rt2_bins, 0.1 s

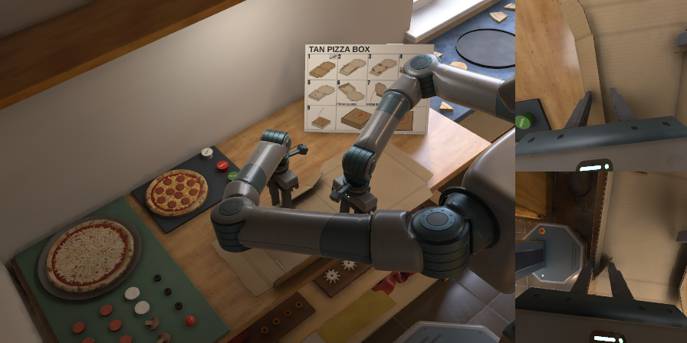R 422 117 33, 0 9 -100, 100 -4 0, 36. L 623 204 29, -1 0 -100, -100 3 1, 45. Base. Camera -256 834 1279, 59 -38 -71, -61 -79 -9

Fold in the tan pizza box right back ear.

0 128 128 128 128 128 128 184 128 128 128 128 128 128 166 128 128 128
